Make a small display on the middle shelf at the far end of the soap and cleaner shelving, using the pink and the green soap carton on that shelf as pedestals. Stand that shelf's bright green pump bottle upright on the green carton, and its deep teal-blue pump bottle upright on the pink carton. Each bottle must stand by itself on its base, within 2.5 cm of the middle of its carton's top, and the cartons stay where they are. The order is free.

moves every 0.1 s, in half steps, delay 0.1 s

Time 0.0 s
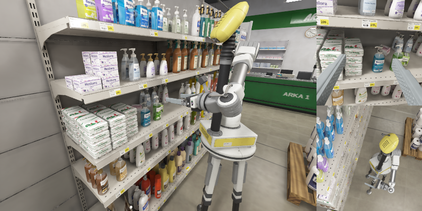C521 R519548405440515579579498561080e599500419

hold
R500502500
R500508500e500508500
R500518500e500518500
R500526500e500528500
R500532500e500534500
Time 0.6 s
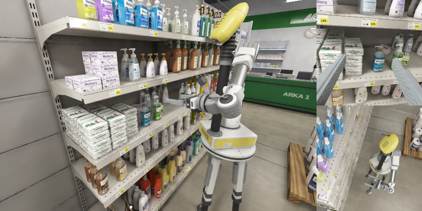C521 R519550405440515579579498561080e599501419

R500542500e500540500
R500550500e498546498
R500554500e498548498
R500552500e498548498
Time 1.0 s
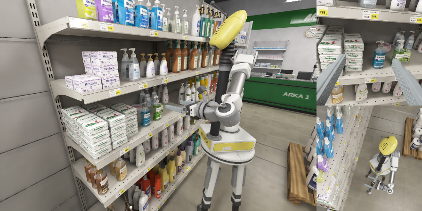C521 R519559405440515579579498561080e599511418

R500550500e500546498
R500544500e500544500
R500544500e500544500
R500544500e500544502
